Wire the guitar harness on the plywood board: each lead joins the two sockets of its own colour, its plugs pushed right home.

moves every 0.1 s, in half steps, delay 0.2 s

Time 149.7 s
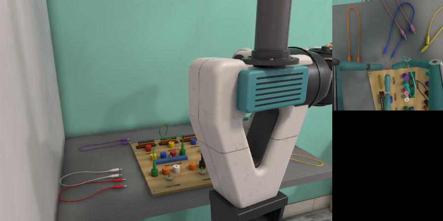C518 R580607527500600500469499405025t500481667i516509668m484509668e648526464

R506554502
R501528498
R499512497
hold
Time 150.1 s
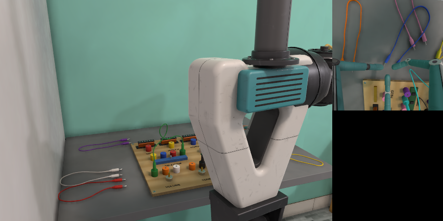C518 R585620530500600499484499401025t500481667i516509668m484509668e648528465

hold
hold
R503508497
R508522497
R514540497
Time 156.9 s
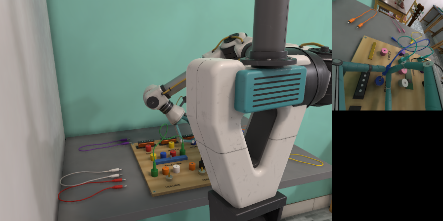C518 R540619512574568503504500400005t500488665i504505665m495505665e563522487

R493506497
R493506497
R491502496501500503500
R489500496
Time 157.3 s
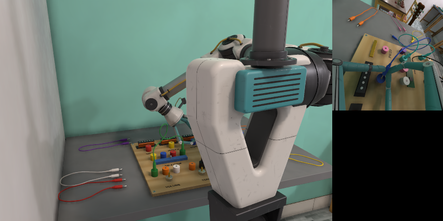C518 R539620512574568503504500400004t500488665i504505665m496505665e561524487

R488498497500500504500
R488498497500500504500
R486496497500500506500
R484496496499498508500
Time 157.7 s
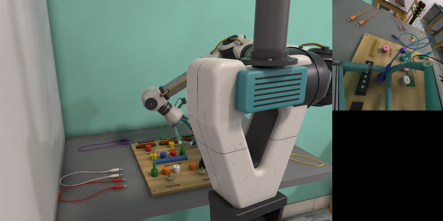C518 R538620512573569503504500400004t500488665i505505665m496505666e561524487

R483496495499498508500
R483496495499500508500t500514493i486490490m513489489
R483498495499500508500
R484500496499500508500
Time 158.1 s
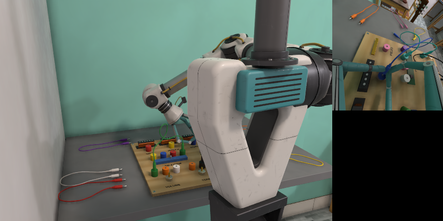C518 R536620512569572503504500400005t500488665i506505666m497505666e563522487

R486500497500500506500i485489489
R488500497500500506500
R490502498t500512494
hold
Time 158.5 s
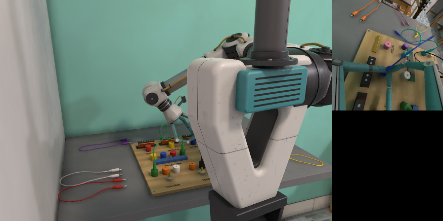C518 R534620512566575503504500400005t500489664i506506666m498506667e564522487

R494506498
R494508498
R496510499
R498508499
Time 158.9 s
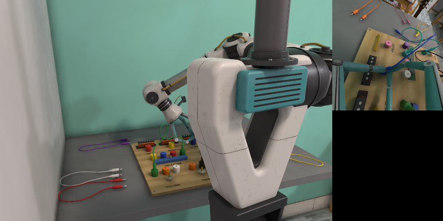C518 R533620512565576503504500400005t500489664i507506666m499507667e565522487

R501506498
R503506499
hold
hold
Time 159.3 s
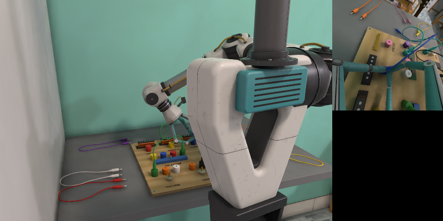C518 R533621512565576503504500400005t500489664i507506666m499507667e564523487

R498498499500500500500
hold
hold
hold
